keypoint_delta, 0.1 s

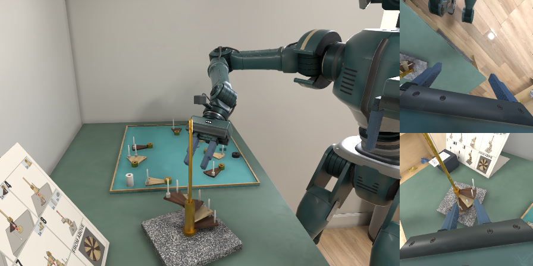R -3 347 675, -35 63 -70, -90 0 45, 35. L 352 212 452, 0 100 0, 63 0 -78, 110. Base. Camera 504, 1 37 93, 100 -2 0

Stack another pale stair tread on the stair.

R497498542488507509492508517 B500500500
